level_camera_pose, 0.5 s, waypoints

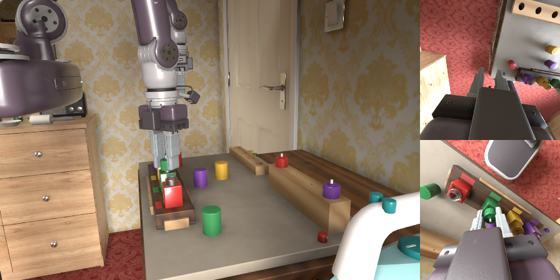R -101 182 611, 0 100 0, -85 0 53, 27. L -101 64 984, 1 100 1, 24 0 -97, 27. Base. Camera 291, -1 22 98, 100 4 0
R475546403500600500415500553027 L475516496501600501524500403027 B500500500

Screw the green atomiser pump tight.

R475546403500600500410500543038
